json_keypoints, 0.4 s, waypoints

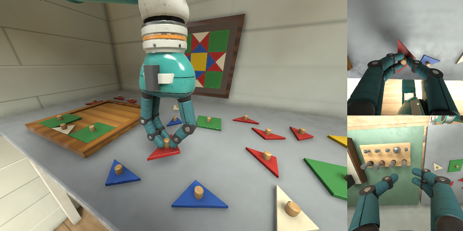R 375 -541 297, -1 0 -100, 0 100 0, 28, tips 0 -23 145, 12 22 147, -12 22 147. L 346 132 75, 1 0 -100, -2 -100 0, 4, tips 0 11 146, 12 -10 147, -12 -10 147. Base. Camera 184 41 208, 82 40 -41, 44 -90 0
{"right": {"points": [376.4, -540.6, 416.8, 374.7, -565.1, 296.8, 374.8, -516.7, 296.8], "thumb": [0.0, -23.3, 145.1], "index": [11.5, 22.2, 146.5], "middle": [-11.5, 22.2, 146.5]}, "left": {"points": [345.0, 132.4, 194.8, 345.9, 119.8, 74.9, 346.4, 144.1, 74.8], "thumb": [0.0, 11.1, 145.6], "index": [11.5, -10.2, 146.8], "middle": [-11.5, -10.5, 146.6]}, "base": [0.0, 0.0, 0.000]}

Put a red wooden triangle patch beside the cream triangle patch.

{"right": {"points": [376.2, -540.4, 416.4, 374.5, -565.0, 296.5, 374.6, -516.4, 296.4], "thumb": [0.0, -23.8, 145.1], "index": [11.5, 22.5, 146.6], "middle": [-11.5, 22.5, 146.6]}, "left": {"points": [345.9, 235.2, 204.8, 346.7, 225.3, 84.8, 346.8, 245.3, 84.9], "thumb": [0.0, 7.2, 144.6], "index": [11.5, -7.7, 146.0], "middle": [-11.5, -7.4, 145.8]}, "base": [-0.2, 0.2, 0.000]}
